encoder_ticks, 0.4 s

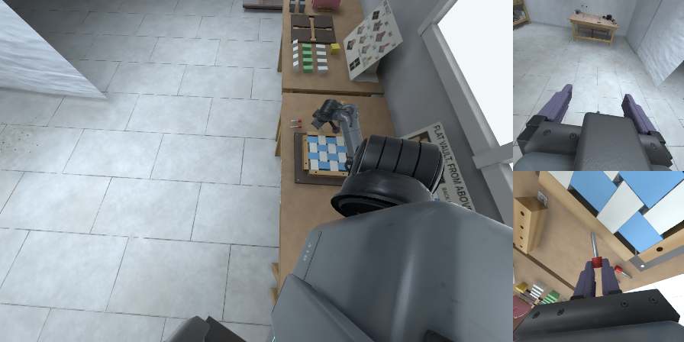R joints -21 17 64 93 -51 -67 10, 165 -714 102, 7 -38 -92, 26 90 -35, 16. L joints 29 8 20 128 -12 -88 8, 566 425 578, 88 31 -35, 32 -95 -2, 94. Torso joints 527. Base. Head -62 69. Camera 186 -49 874, 17 -32 -93, -88 -47 0
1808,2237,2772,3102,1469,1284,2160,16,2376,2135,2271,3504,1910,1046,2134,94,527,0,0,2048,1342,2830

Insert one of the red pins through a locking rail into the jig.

1652,2119,2564,3292,2034,1426,2202,0,2376,2136,2270,3503,1910,1047,2136,94,527,0,0,2048,1343,2830
